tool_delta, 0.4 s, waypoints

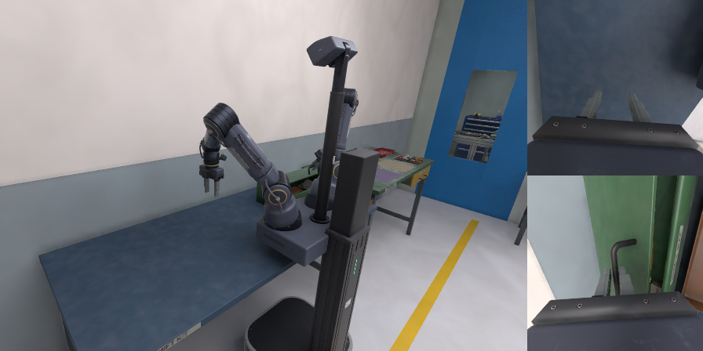R 331 499 1617, -49 72 49, 51 69 -51, 15. L -211 511 1186, 0 100 0, 82 0 -57, 50. Base. Camera 1523, 2 33 94, 100 -6 0

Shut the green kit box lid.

R500503501500500500499 L500500500500500501500 B500500500
